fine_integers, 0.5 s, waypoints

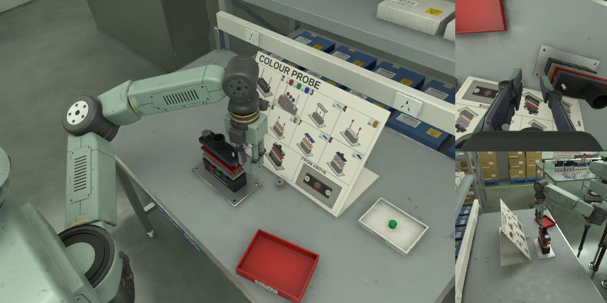R 657 39 163, 0 0 -100, -22 97 0, 30. Base. Camera 267 -413 820, 41 56 -72, 73 -67 -11
65686,3894,16288,3534,-31193,33,3049,0,0,0

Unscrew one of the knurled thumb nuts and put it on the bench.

68572,3143,12712,-14005,-28136,-37,3645,-14,2,-1
